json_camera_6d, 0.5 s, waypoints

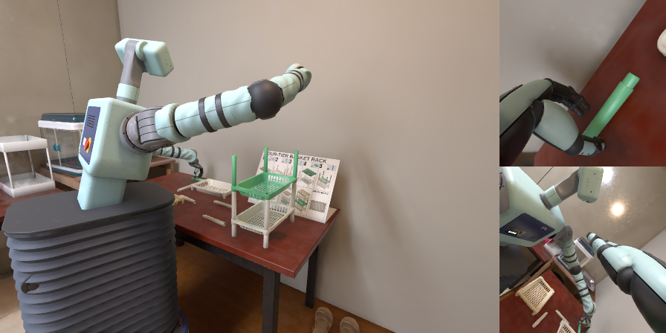R -5 -206 881, -47 80 38, -80 -56 20, 25, tips 47 87 62, 22 120 82, 4 129 86. L -359 71 1659, -24 91 34, -45 21 -87, 41, tips 12 -12 105, 20 -64 105, 5 -65 106. Base. Camera 1109, 2 -97 -24
{"right": {"position": [-0.005, -0.206, 0.881], "rotation": [-0.375, 0.208, -0.903, -0.800, -0.565, 0.203], "gripper": 0.025, "thumb": [0.047, 0.087, 0.062], "index": [0.022, 0.120, 0.082], "middle": [0.004, 0.129, 0.086]}, "left": {"position": [-0.359, 0.071, 1.659], "rotation": [0.862, 0.362, -0.355, -0.446, 0.209, -0.870], "gripper": 0.041, "thumb": [0.012, -0.012, 0.105], "index": [0.020, -0.064, 0.105], "middle": [0.005, -0.065, 0.106]}, "base": [0.000, 0.000, 0.000]}

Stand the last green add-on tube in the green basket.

{"right": {"position": [-0.005, -0.206, 0.881], "rotation": [-0.375, 0.208, -0.903, -0.800, -0.565, 0.202], "gripper": 0.025, "thumb": [0.047, 0.087, 0.063], "index": [0.022, 0.120, 0.082], "middle": [0.004, 0.130, 0.085]}, "left": {"position": [-0.359, 0.084, 1.662], "rotation": [0.862, 0.363, -0.355, -0.447, 0.211, -0.870], "gripper": 0.024, "thumb": [0.012, -0.020, 0.105], "index": [0.020, -0.056, 0.105], "middle": [0.005, -0.055, 0.106]}, "base": [0.000, 0.000, 0.000]}
